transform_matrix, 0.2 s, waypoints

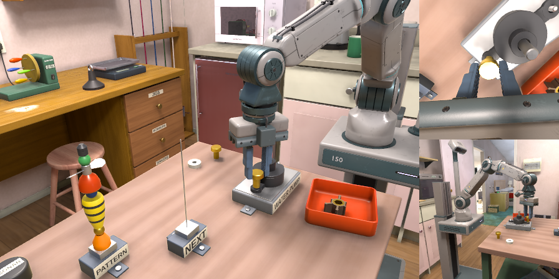R 621 -144 1040, 1 0 -100, -77 64 0, 28. Base. Camera 1187 113 1395, -76 -50 -41, -54 84 -3
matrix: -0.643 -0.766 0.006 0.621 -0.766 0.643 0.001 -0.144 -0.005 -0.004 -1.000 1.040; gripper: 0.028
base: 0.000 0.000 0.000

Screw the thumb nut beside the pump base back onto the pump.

matrix: -0.927 -0.374 0.006 0.621 -0.374 0.927 -0.002 -0.143 -0.005 -0.004 -1.000 1.039; gripper: 0.000
